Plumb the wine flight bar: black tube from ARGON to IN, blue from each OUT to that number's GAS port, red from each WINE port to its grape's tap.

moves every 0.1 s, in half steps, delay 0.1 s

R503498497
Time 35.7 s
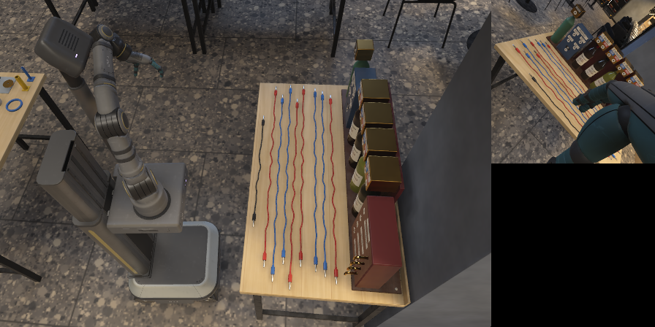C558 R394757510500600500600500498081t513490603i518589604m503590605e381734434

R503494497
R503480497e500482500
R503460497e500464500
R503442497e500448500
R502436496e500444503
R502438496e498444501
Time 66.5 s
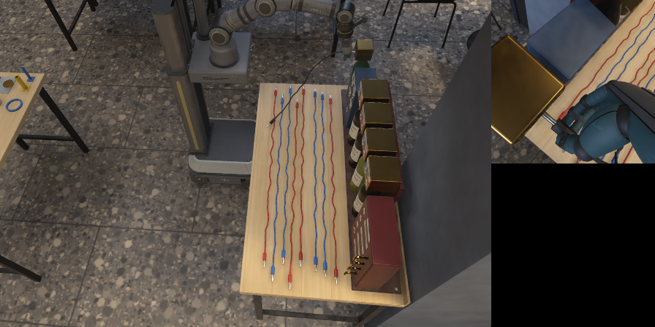C558 R597795567521581555495557418009t512529603i517551605m504551604e510743586

R513500500499504493500
hold
hold
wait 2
Rt502509497i500495498m500497499
R502500499t500499500i500499500m500499500
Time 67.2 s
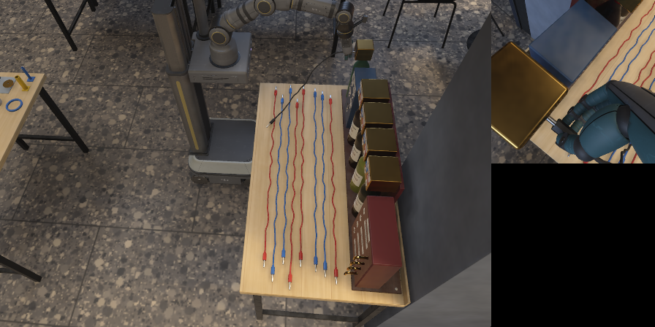C558 R598795567525580554495557418010t512529603i517551605m504552604e510742587

R500500500i500501500m500501500
Rt500499500i500502500m500502500
R498500501500502497500t500499500i500502500m500503500
R497500500499506493500t500498500i500502500
R493500501498512486500m500501500
R490500501499518477500
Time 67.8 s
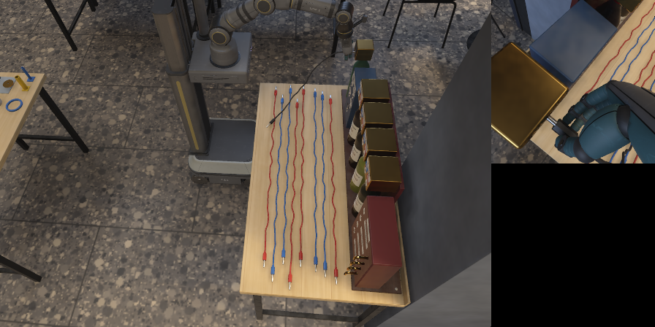C558 R598795568527580554495557418016t512526604i517554605m504554604e508739588

R484502503497524469500t501498500i500501500
R481502503497528463500t501498501m500501501
R480502504496530461500t500497501i500501501m500502501
R480502504496532461500t500498501
R481504503496532461500i500501500
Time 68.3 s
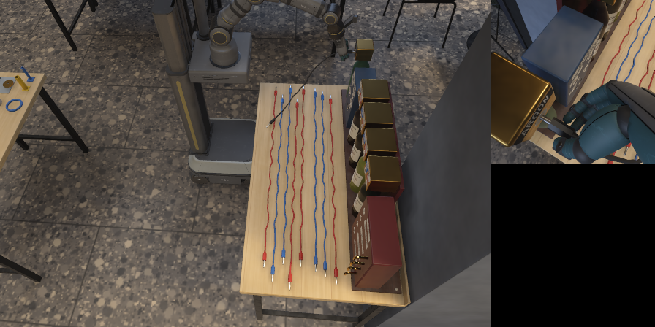C558 R596795568553571546494557418021t512523604i517556605m504556605e496728593

R483504504496532459500
R483504504496530459500
R484504506495530460500
R485504504496528464500
R488506505497526469500
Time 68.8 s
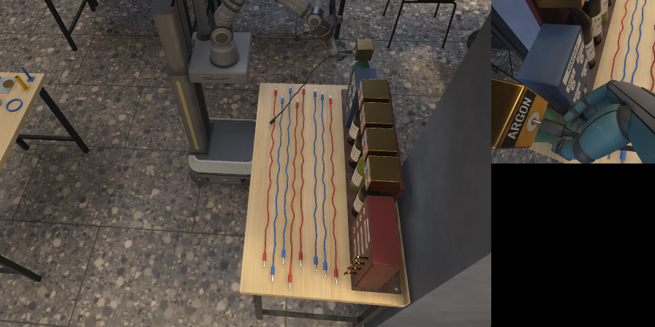C558 R593796568581552528492557418022t512522605i517556605m504556605e489724599

R491504505499520474500
R494502502500514482500
hold
R499498498499504496500
hold
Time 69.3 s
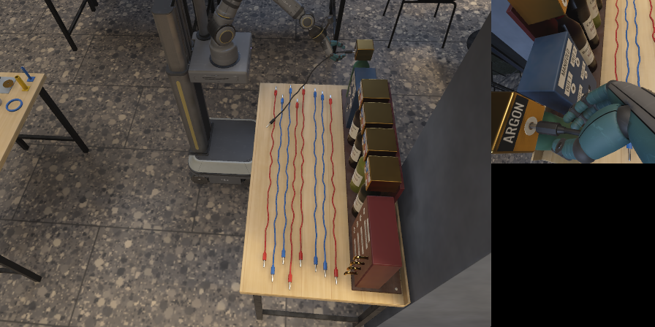C558 R592796569589541519491557419022t512522605i517556605m504556605e488724606

Rt500504500i500498500m500498500
Rt500506500i500496500m500495500
Rt500506500i500496500
Rt500505500i500496500m500495500
Rt500505500i500496500m500495500
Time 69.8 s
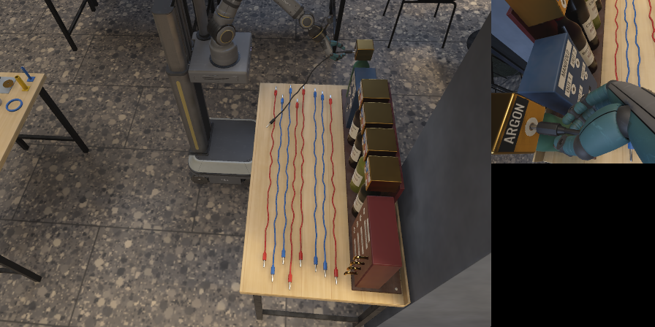C558 R592796569589541519491557418012t513528605i517553605m504552605e488724607

Rt500505500i500496500m500495500
Rt500505500i500495500m500495500
Rt500506500i500495500m500495500
Rt500501500i501500500m500495500
Rt500500499i500501499m500494499
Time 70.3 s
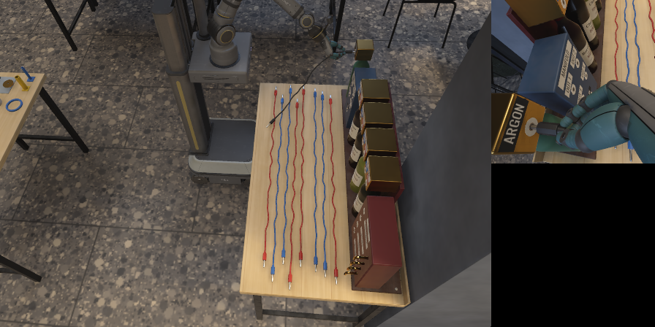C558 R592796569589541519491557418003t512532606i518548606m503546606e488724607

Rm500493499
Rt500505499i500498500m500498499
R502500499t502520493i499489496m501495496
Rt504533484i499480491m501491494
Rt506539475i498475486m501487491
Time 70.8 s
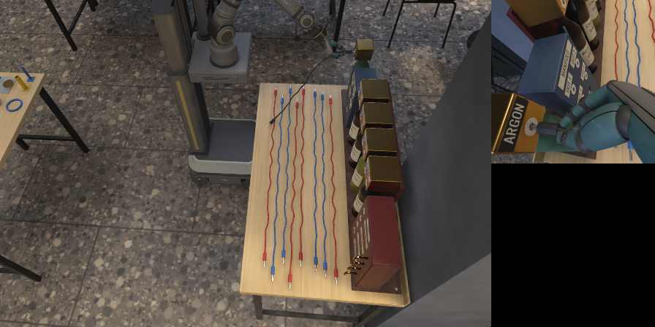C558 R592796569589541519491557418000t512534605i517548605m504543606e488724607

R504502499t506536478i499477488m501487492
R509502498t504530484i499480491m501490494
R517502496t504527486i499482492m501492496
R526502497t503522490i498486494m501495498
R533502496t502518493i499489496m500496498
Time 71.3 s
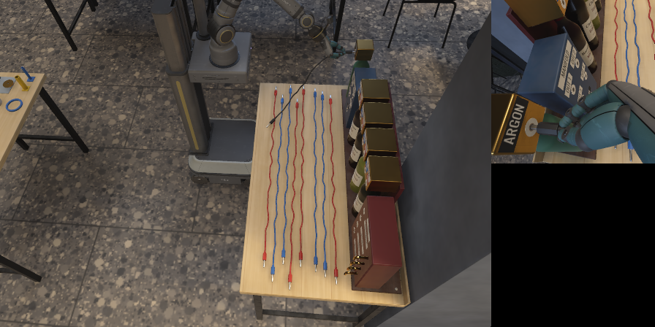C558 R592796569589542519490557418000t512534605i517548605m504541604e489724607

R539502496t502513495i500492497m500498499
R541502496t502515495i501491497
R543502498t503517494i500491497m501498499
R541502499500498497500
R537500500t504521492i499491497
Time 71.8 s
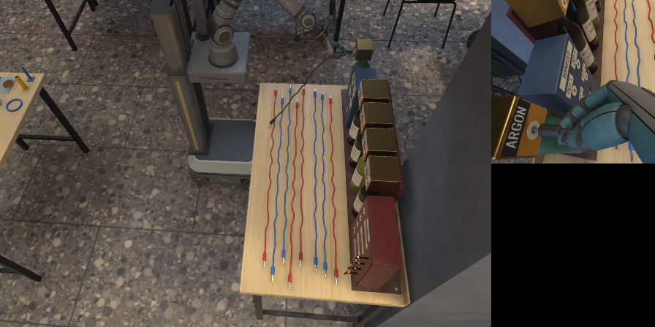C558 R593796568589542518489557419000t510532605i518546604m504538602e491726606

R523502499
R503498503
R497500503t505522491i500490496m500499500
R493500504t505523490i500489495
Rt505524490i499488495m500498499
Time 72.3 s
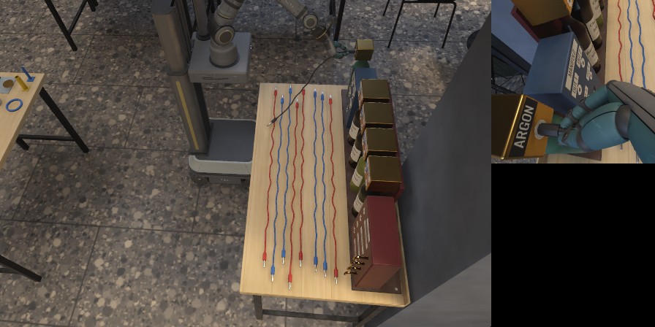C558 R595796568589541519491557419000t511532605i518546605m504538603e491725606

R493500501t504525489i498487494m500497498
R494500500i498486494
Rt505526488i499485493m500496498
Rt505527487i500484493
hold
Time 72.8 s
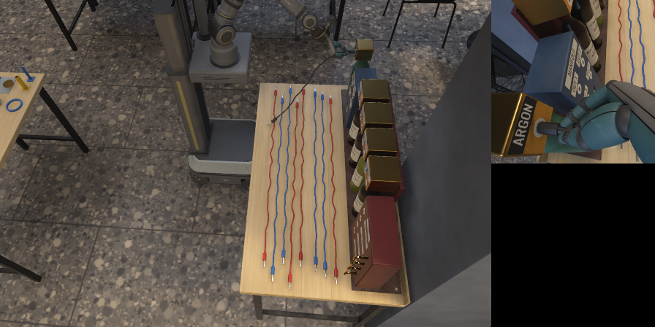C558 R595796569589541519491557418000t511534605i516547605m504539603e490725607

Rt505528486i500483492m500495497
Rt504529485i497482492
Rt504530484i497481491
Rt505531484m501496498
Rt505532483i497480490
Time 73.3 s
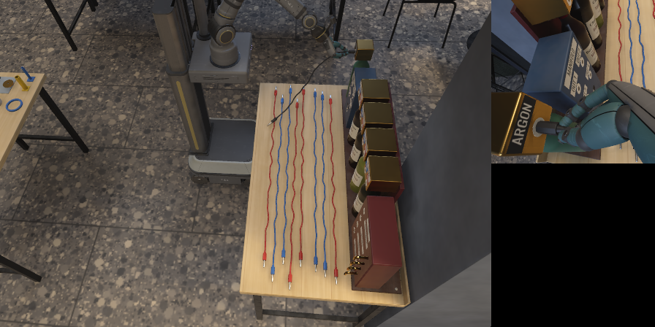C558 R595796569589541519491557419000t512535605i519548605m503537602e490725607

R497498497
Rt505533481i497478489m501495497
hold
Rt506534480i497476488
hold
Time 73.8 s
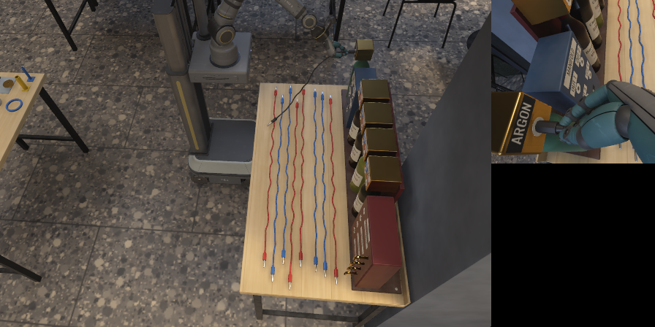C558 R595796569589541519491557419000t511536604i518548606m504537602e490725606

Rt506535478i498475487m500493496
Rt507536477i498475486
Rt506532481i498477488m500495497
Rt503515492i499490495m500506501
Rt502493499i500504499m500514502
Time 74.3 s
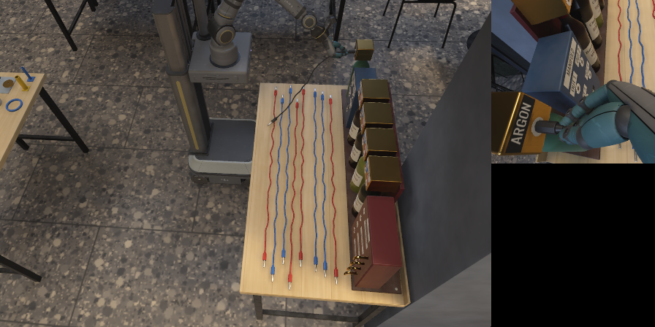C558 R595796569589541519491557418000t511536604i518548606m504537602e490725606

Rt501485500i500509500m499518503
Rt502484500i500509500m500516502
Rt501487500i499507500m500510501
Rt500495500i499502500
Rt500500501
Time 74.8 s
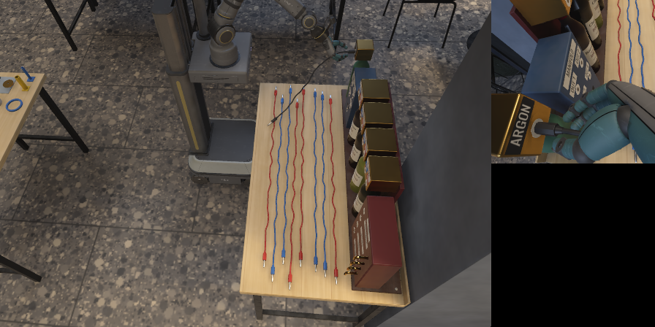C558 R594796568589541519491557419026t513519604i518558605m504557605e490725606

R499496498
R494490500t500502500
R487480500500498503500
R479472502500496506500
R469466503502492512500
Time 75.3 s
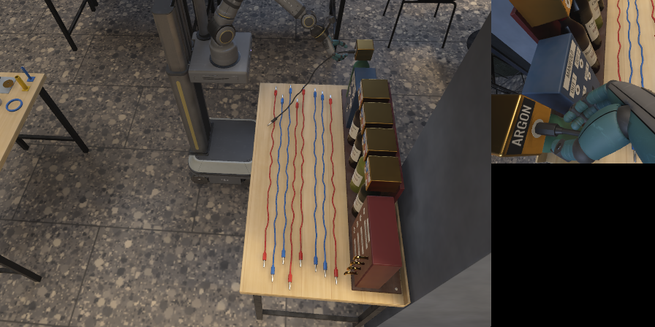C558 R593794569589542520491557418024t513521604i517558605m504558605e488724606

R457464502504488520500
R452466502505482527500
R447470503506476535500
R447474503504472539500
R446476504505470540500
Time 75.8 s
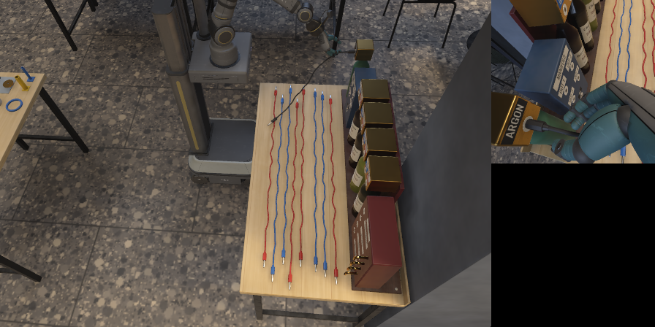C558 R583788570577557531490557418024t513521604i517558605m504558605e478719598

R446478504506470542500
R447480505506470542500
R450482506505472540500
R454484505505474537500
R463486503505478530500
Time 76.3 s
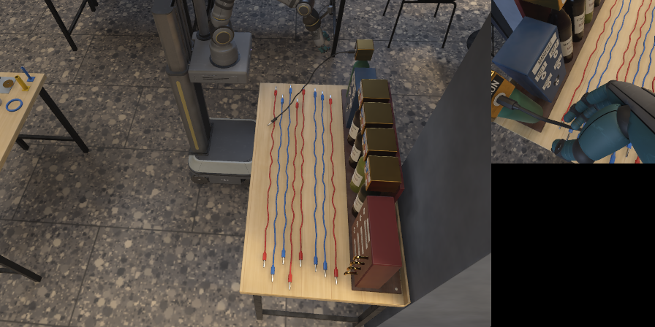C558 R572785571553572544491557418024t513521604i517558605m504558605e475719596

R472490500504484523500
R483494499502490514500
hold
hold
hold
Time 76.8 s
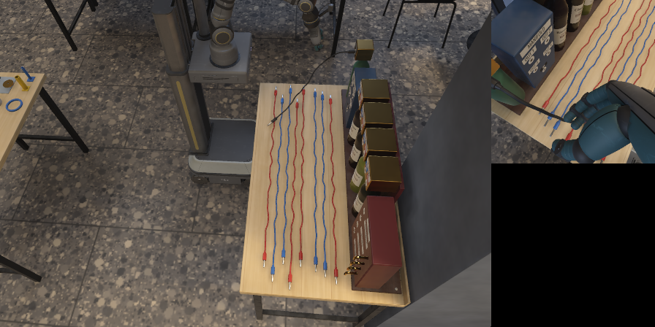C558 R567783571540577550491557419024t513521604i517558605m504558605e476719596

hold
B500498500
B500492500
B500484500
B500475500
B500466500
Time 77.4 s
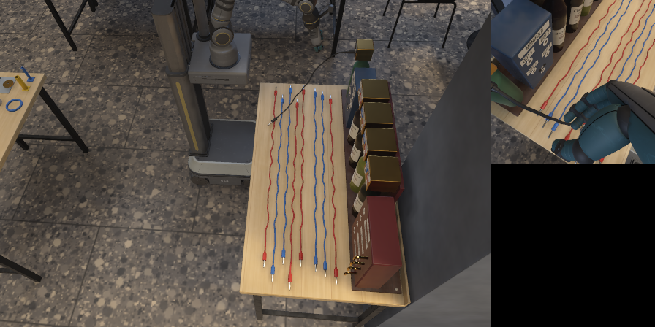C558 R567783568539577550491557418024t513521604i517558605m504558605e476719590

B499458500
B499450500
B499444500
B500438500
B500433500
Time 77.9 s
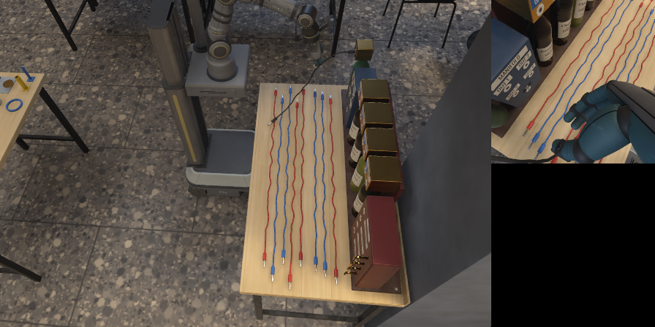C558 R564783540539577550491557418024t513521604i517558605m504558605e473719565

B500429501
B499427501
B499425500
R500498500 B499424500
B500425500
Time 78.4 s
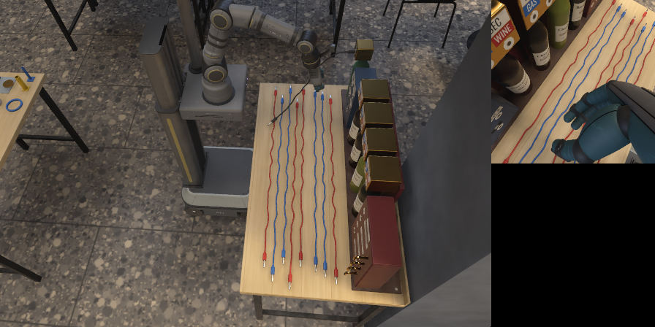C558 R559783503539577550491557418024t513521604i517558605m504558605e468719528

B500427500
B500430500
B499434501
B499440501
B499446500
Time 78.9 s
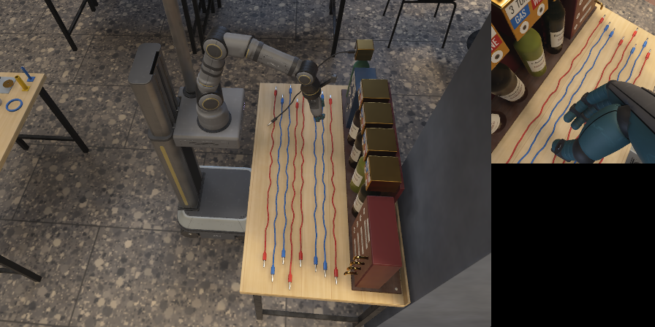C558 R556783471539577550491557419024t513521604i517558605m504558605e464719493

B500452500
B500459500
B500467500
B499476500
B500486500
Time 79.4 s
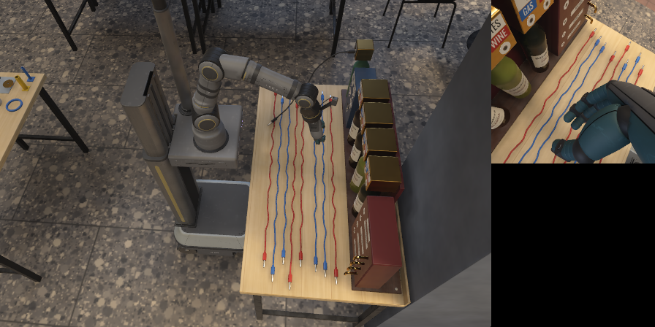C558 R554783450539577550491557419024t513521604i517558605m504558605e462719474

B501494500
B511499500
B526500500
B541500500
B545500500
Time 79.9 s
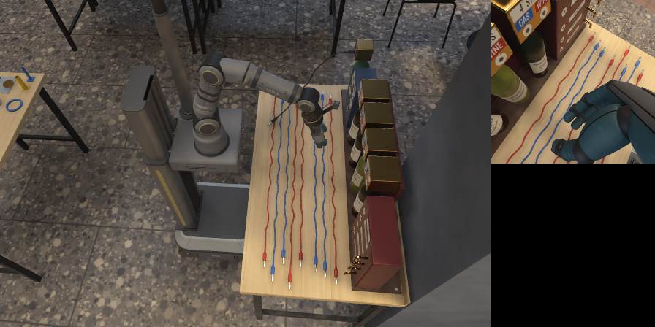C558 R559783447540577550491557418024t513521604i517558605m504558605e472719471

B538500500
B523500500
hold
hold
hold
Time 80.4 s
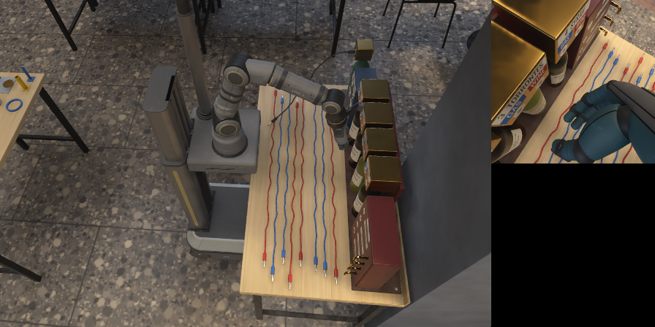C558 R573783446539577550491557419024t513521604i517558605m504558605e482719470

hold
R503500500
R496502508497498500500
R490502522496494501500
R478506545490488501500
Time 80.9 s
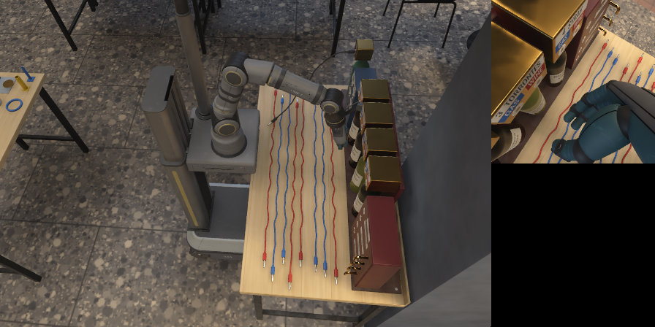C558 R572783447539578550492556418024t513521604i517558605m504558605e481719470

R465508567484480503500
R451512591479474502500
R440516608475470505500
R432516618473466505500
R427518619471466506500
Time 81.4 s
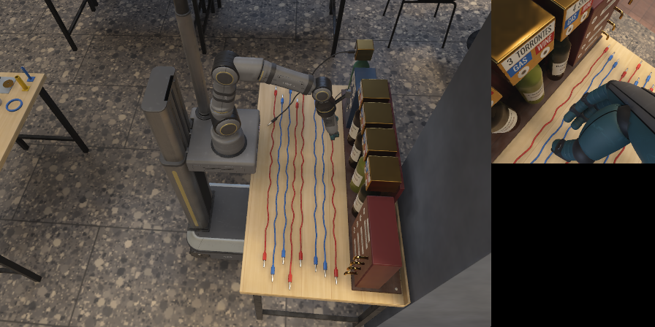C558 R562786464529585544505544411024t513521604i517558605m504558605e469717470

R431516608473468505500
R437514593477472504500
R453510568483480504500
R466508547490486503500
R482504525494492502500
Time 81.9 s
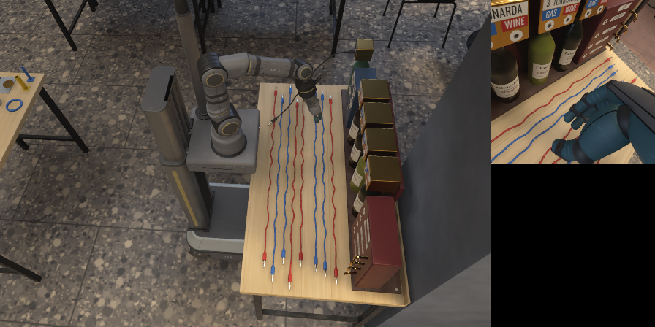C558 R551789481521591535520531407024t513521604i517558605m504558605e461717469

hold
hold
R500500500
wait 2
R501502502
R500506513504494502500
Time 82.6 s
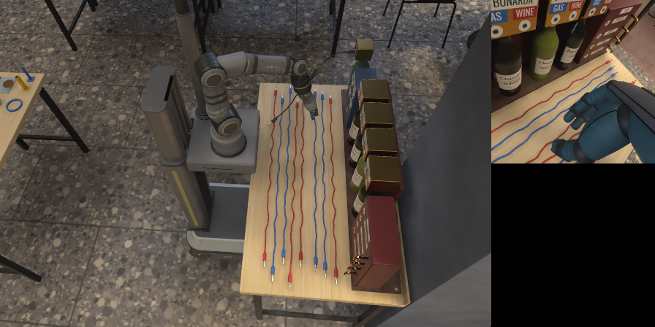C558 R549789484519592534522529407024t513521604i517558605m504558605e460717468

R498518535510488505500
R494530565516478510500
R486544595523468512500
R476556627530460514500
R464564653537452516500
